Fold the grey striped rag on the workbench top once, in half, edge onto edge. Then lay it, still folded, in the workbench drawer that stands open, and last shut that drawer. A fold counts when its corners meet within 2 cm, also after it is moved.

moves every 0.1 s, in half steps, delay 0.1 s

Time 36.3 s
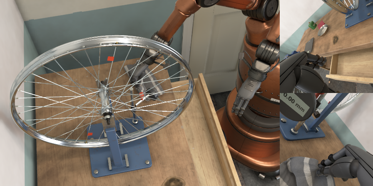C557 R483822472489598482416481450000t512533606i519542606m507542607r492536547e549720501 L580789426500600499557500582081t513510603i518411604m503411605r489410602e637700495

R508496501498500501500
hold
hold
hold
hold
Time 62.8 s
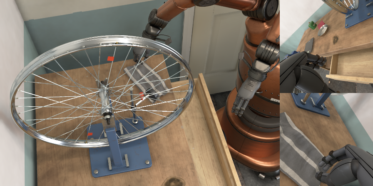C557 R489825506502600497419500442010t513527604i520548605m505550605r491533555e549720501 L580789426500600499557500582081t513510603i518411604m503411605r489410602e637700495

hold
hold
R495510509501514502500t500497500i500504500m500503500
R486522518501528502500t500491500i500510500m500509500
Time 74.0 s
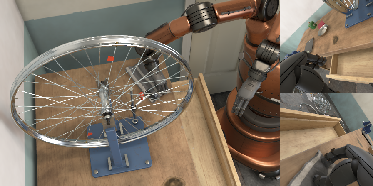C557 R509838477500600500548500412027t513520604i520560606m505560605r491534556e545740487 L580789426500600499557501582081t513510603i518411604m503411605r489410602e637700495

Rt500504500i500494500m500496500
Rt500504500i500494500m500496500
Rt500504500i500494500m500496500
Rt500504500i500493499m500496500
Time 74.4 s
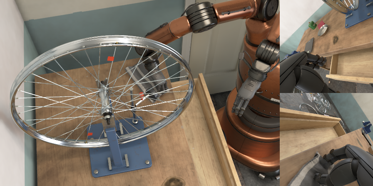C557 R509838477500600500548499412018t513524605i520554606m505555605r491534556e545740487 L580789426500600499557501582081t513510603i518411604m503411605r489410602e637700495

Rt500504500i499493499m500496500
Rt500504500i499494500m500496500
Rt500505500i500495500m500496500
Rt500505500i500495500m500496500
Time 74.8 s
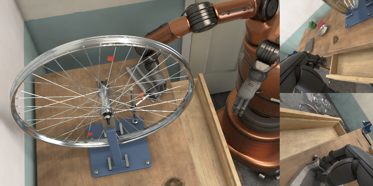C557 R509838477500600500548500412008t513528605i520547606m505550605r491534556e545740487 L580789426500600499557501582081t513510603i518411604m503411605r489410602e637700495

Rt500505499i500494499m500496500
R500502503t500506499i500495499m500496500
R500500503t500506500i500495499m500495500
R500490503i499495499m500495500
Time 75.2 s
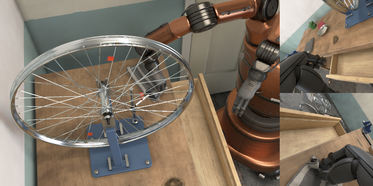C557 R509838477500600500548500412001t513531605i520543605m505546605r491534556e545739487 L580789426500600499557500582081t513510603i518411604m503411605r489410602e637700495

R500476503t500501500m500495500e508486497
R498464504t500501499m500494500
R496456505t500509498i499497499m500497498
R495456506t501516495i498495498m500495496r500500498
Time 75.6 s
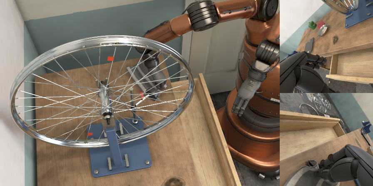C557 R508832478500600500548500412000t512529606i520540605m505542607r491534556e547735487 L580789426500600499557500582081t513510603i518411604m503411605r489410602e637700495

R496464505t502523492i497493497m499493495
R500476503t503524491i496491496m499491495r500500497
R501490502
Rt503523491r500500498
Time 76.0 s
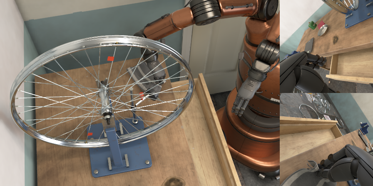C557 R508826479500600500548500412000t512532606i519542605m506544606r491534553e548731488 L580789426500600499557500582081t513510603i518411604m503411605r489410602e637700495

Rr500500498
Rr500500498
Rr500500498
Rr500500498
Rr500500498
R501494502r500501498
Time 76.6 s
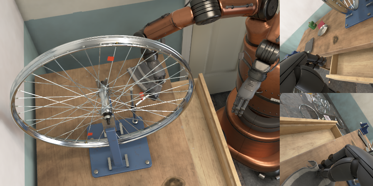C557 R508826479500600500548500412000t512532606i518542605m507544606r491534550e548731488 L580789426500600499557500582081t513510603i518411604m503411605r489410602e637700495

R499474508500502500500r500501498
R496452518500504500500e512472509
R496432528500506500500r500501499e517460515
R499420531500508500500r500501499e522450521
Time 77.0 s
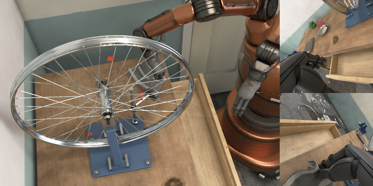C557 R507821481500600500547500412000t512532606i518542605m507544606r491535548e550728490 L580789426500600499557500582081t513510603i518411604m503411605r489410602e637700495

R503416530500510500500e525444526
R509418528500510500500e531444527
R524420522500512500500e542440525
R538424513500512500500e554434524
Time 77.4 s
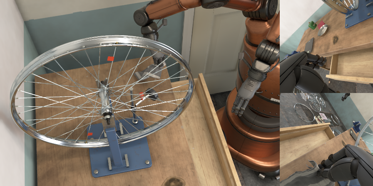C557 R508803488500600500540500409000t512532606i518542605m507544606r491536547e555716495 L580789426500600499557500582081t513510603i518411604m503411605r489410602e637700495

R554434501500512500500e564434524
R566448487500512500500e572438520
R569472469500512500500e571452510
R569492452500512500500e563464499
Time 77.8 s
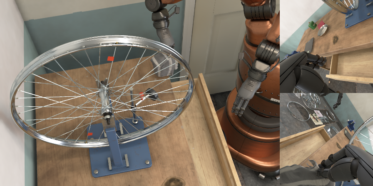C557 R519789488499600500532500405000t512532606i518542605m507544606r491536547e570701500 L580789426500600499557500582081t513510603i518411604m503411605r489410602e637700495

R567506443500510497500e554476491
R561512442500508497500e549484488
R550512451500506500500e541490488
R540508464500504500500e531492491
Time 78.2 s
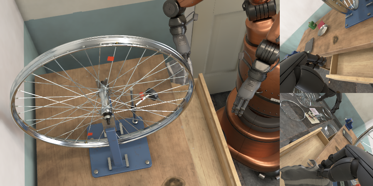C557 R535789475500600500523500403000t512532606i518542605m507544606r491536547e584695498 L580789426500600499557500582081t513510603i518411604m503411605r489410602e637700495

R522504480500502500500
hold
hold
hold
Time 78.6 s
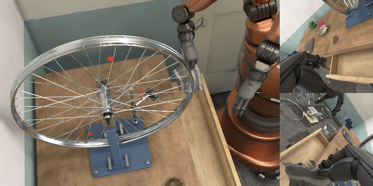C557 R539790472500600500522500402000t512532606i518542605m507544606r491536547e587694498 L580789426500600499557500582081t513510603i518411604m503411605r489410602e637700495

hold
hold
hold
hold
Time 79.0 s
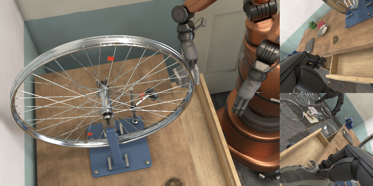C557 R539790472500600500522500402000t512532606i518542605m507544606r491536547e586694498 L580789426500600499557500582081t513510603i518411604m503411605r489410602e637700495

hold
hold
hold
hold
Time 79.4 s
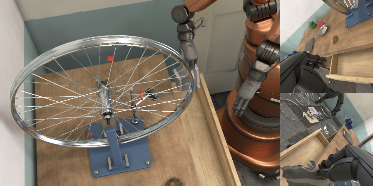C557 R539790472500600500522500402000t512532606i518542605m507544606r491536547e586694498 L580789426500600499557500582081t513510603i518411604m503411605r489410602e637700495

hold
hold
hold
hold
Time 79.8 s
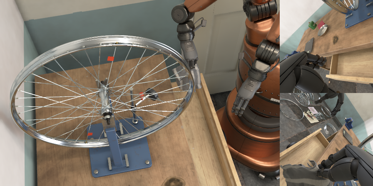C557 R539790472500600500522500402000t512532606i518542605m507544606r491536547e586694498 L580789426500600499557500582081t513510603i518411604m503411605r489410602e637700495

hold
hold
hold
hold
